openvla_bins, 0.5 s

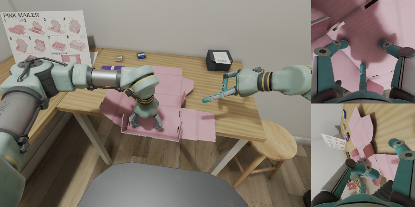R 234 -74 594, -63 -5 77, 3 100 9, 124, tips 0 28 103, 63 36 146, -95 55 129. L -31 71 638, 2 59 81, 16 -80 58, 81, tips 0 51 147, 41 -24 146, -41 -24 146. Base. Head 8 48. Camera 1339, 0 -67 -75

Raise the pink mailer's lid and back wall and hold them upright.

113 123 140 187 55 96 223 128 128 128 128 128 128 128 128 128 128 129 128 154 132 125 144 128 131 128 134 125 129 122 125 129 128 128 128 128 128
